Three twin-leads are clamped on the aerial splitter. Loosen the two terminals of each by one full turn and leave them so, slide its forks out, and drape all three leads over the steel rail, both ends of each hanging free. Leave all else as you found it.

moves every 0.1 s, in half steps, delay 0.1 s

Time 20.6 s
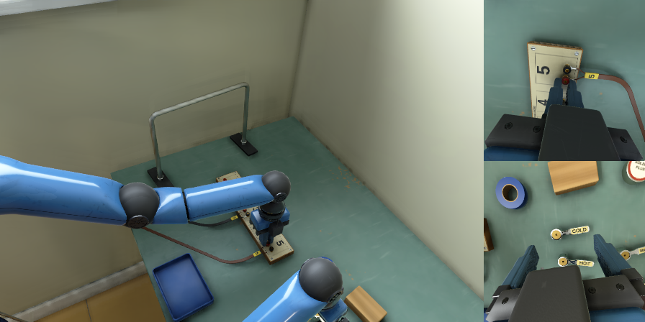C544 R556701334525596516557499418094e482683287 L526715389500600500415500448011e450651367

L493500489500384500500
L496500489500390500500
L498500490500402500510
L501500493500440500509
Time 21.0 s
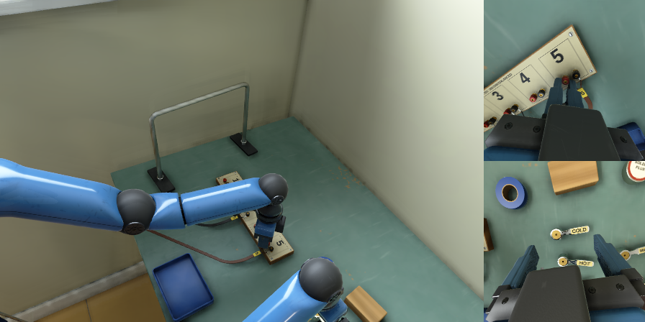C544 R556701334525596516557499418094e482683287 L524715387500600500484500401011e447654365

L501500498500478500500
hold
L500500500500506500500
L499498504500546500500
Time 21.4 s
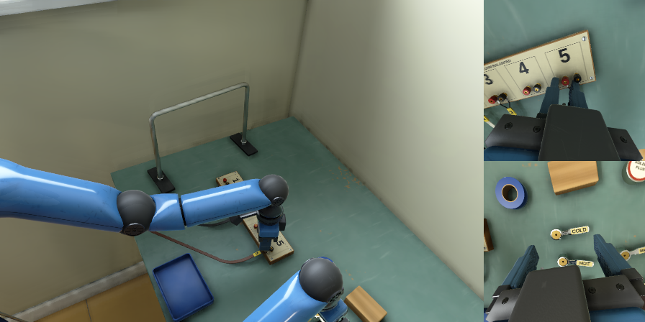C544 R556701334525596516557499418094e482683287 L525715386500600500502500400020e447655365

L501498508500590500500
L504498511500612500500
L505500509500616500500
L508500506500616500500
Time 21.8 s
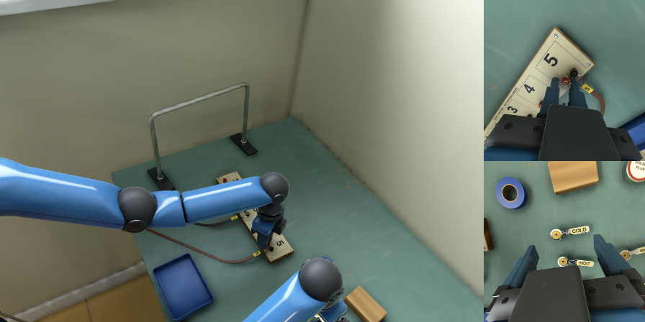C544 R556701334525596516557499418094e482683287 L525715388500600500438500421020e448653366

L511500506500616500500
L512498505500616500500
L512498502500616500500
L510498498501610498500
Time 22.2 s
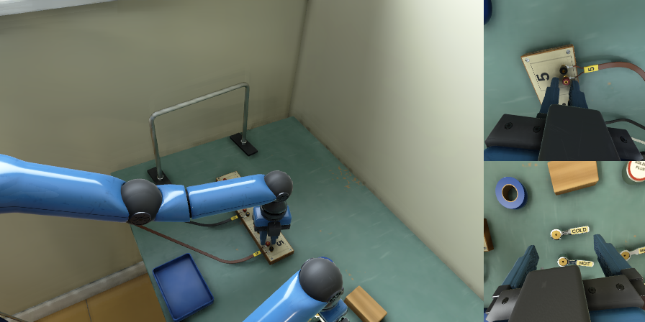C544 R556701334525596516557499418094e482683287 L528715389500600500400500499020e451648367

L508500496501598498480
L504500498500560500500
L503498500500522500500
hold
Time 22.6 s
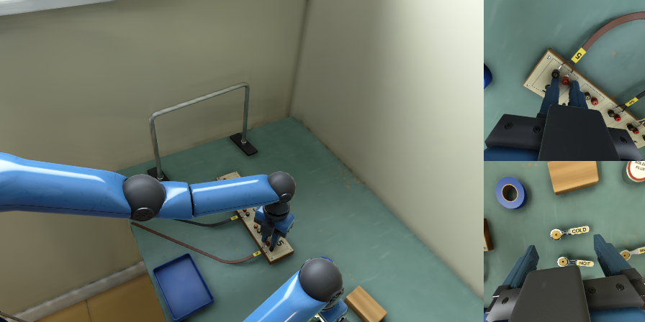C544 R556701334525596516557499418094e482683287 L529715389500600500416500554020e453645367

hold
hold
L498500499500494500500
L494500501500454500500
